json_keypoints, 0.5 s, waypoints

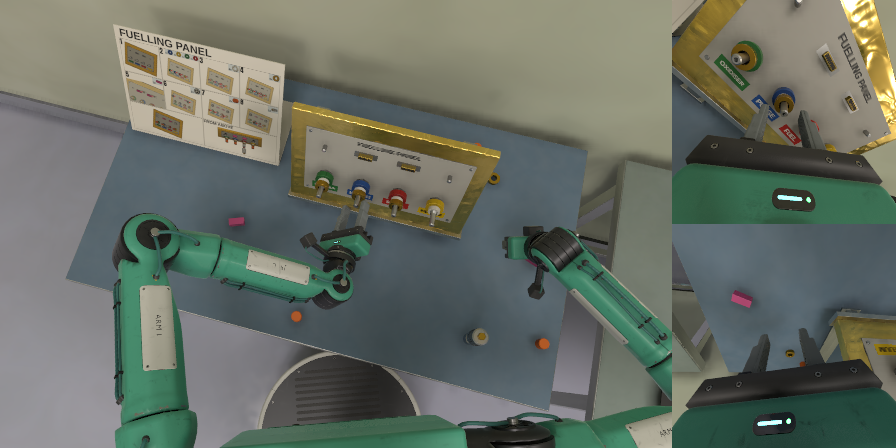R 473 -447 141, 28 -1 -96, 4 100 1, 43. L 574 -75 190, 89 -32 -31, -5 -76 64, 44. Base. Camera 239 -5 1324, 26 -2 -97, -8 -100 0
{"right": {"points": [440.2, -446.0, 256.1, 471.9, -478.1, 140.6, 474.8, -415.3, 141.0]}, "left": {"points": [466.8, -36.2, 227.8, 572.2, -99.4, 210.7, 575.5, -50.7, 169.7]}, "base": [0.0, 0.0, 0.000]}

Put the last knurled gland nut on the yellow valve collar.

{"right": {"points": [642.6, -462.5, 208.1, 636.8, -497.2, 88.1, 656.4, -429.3, 88.3]}, "left": {"points": [430.4, 60.5, 238.2, 540.9, 8.5, 216.0, 522.3, 32.1, 159.8]}}
